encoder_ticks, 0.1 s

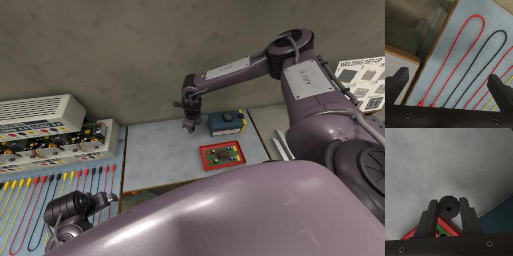R joints 92 34 -123 93 -58 0 -71, 477 -179 116, 0 0 -100, 65 -76 0, 29. L joints -40 11 2 137 11 -92 5, 278 290 132, 10 15 -98, -18 97 13, 110. Torso joints 871. Base. Camera 118 -27 748, 49 -21 -85, -39 -92 0
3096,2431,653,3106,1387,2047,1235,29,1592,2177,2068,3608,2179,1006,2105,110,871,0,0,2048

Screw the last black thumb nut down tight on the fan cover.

3157,2494,609,3127,1388,2082,1001,20,1592,2178,2068,3609,2179,1005,2106,110,870,0,0,2048
